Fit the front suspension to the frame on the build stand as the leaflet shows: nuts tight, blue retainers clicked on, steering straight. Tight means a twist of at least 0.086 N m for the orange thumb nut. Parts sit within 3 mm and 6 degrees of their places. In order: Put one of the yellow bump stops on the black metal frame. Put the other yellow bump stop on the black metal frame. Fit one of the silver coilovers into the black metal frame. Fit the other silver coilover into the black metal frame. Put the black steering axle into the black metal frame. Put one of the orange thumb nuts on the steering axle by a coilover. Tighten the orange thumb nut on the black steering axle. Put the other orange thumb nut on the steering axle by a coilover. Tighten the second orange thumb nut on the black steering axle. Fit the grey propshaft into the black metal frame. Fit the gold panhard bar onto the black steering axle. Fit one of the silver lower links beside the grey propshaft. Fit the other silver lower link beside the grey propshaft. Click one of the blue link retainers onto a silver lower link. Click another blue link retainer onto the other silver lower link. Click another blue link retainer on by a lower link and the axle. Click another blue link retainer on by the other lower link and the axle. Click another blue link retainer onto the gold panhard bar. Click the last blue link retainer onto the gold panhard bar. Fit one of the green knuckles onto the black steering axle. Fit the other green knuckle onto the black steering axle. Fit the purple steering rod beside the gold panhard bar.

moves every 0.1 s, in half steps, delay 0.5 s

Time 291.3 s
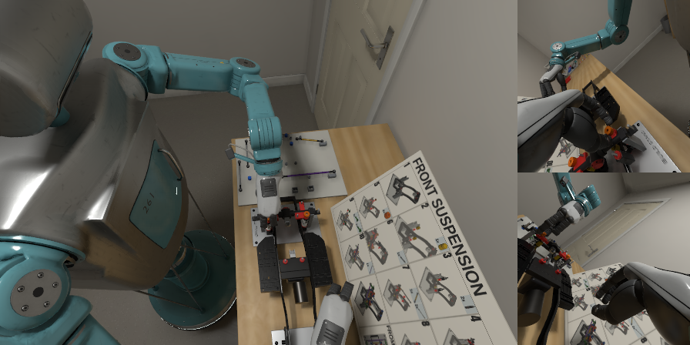C556 R535647272536582544531445578012t515533624i521560625m504560625e448648226 L500655320501600497488503599007t509469624i523439625m507455569e484621414

Li502510497
Lt498490497i503510497
Lt497489497i504510497
Li504510497
Lt497488498i503510497
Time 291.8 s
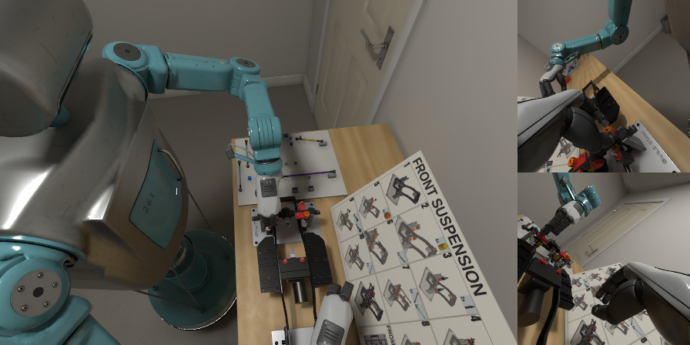C556 R535647272536582544531445578012t515533624i521560625m504560625e448648226 L500655320501600497488503599003t516466623i516442625m507455569e484621414

Lt498488498i502510497
Lt499487498i501510497
Lt496497499i503502500
Lt495499499i503499500
Lt495501500i504497500
